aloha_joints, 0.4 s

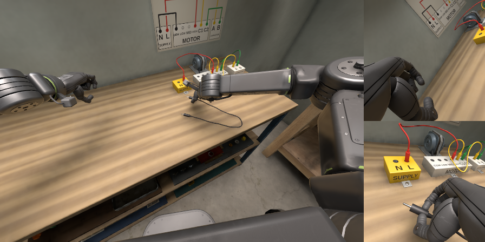R joints 102 41 -113 108 -132 61 -60, 590 -128 43, 20 35 -92, 87 -49 0, 2, tips 15 28 90, 16 47 91, 5 37 54, -8 34 48, -18 34 44. L joints 126 73 -120 126 53 -43 57, 531 238 166, 38 -10 -92, -89 24 -39, 14, tips 14 -21 90, 15 -58 92, 5 -37 63, -8 -33 55, -18 -33 50. Torso joints 585. Base. Head -8 50. Camera 130 -10 451, 63 -9 -77, -14 -99 0
[2.192, 1.274, -2.101, 2.202, 0.927, -0.755, 1.004, 0.17, 0.014, -0.021, 0.090, 0.015, -0.058, 0.092, 0.005, -0.037, 0.063, -0.008, -0.033, 0.055, -0.018, -0.033, 0.050, 1.772, 0.722, -1.967, 1.886, -2.299, 1.066, -1.042, 0.02, 0.015, 0.028, 0.090, 0.016, 0.047, 0.091, 0.005, 0.037, 0.054, -0.008, 0.034, 0.048, -0.018, 0.034, 0.044, 0.585, 0.000, 0.000, 0.000, -0.138, 0.872]

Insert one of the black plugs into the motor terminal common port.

[2.192, 1.274, -2.101, 2.202, 0.927, -0.755, 1.003, 0.17, 0.014, -0.021, 0.090, 0.015, -0.058, 0.092, 0.005, -0.037, 0.063, -0.008, -0.033, 0.055, -0.018, -0.033, 0.049, 1.801, 0.699, -1.973, 1.853, -2.263, 1.076, -1.117, 0.01, 0.019, 0.053, 0.073, 0.021, 0.025, 0.074, 0.005, 0.038, 0.054, -0.009, 0.036, 0.048, -0.018, 0.034, 0.043, 0.585, 0.000, 0.000, 0.000, -0.138, 0.872]
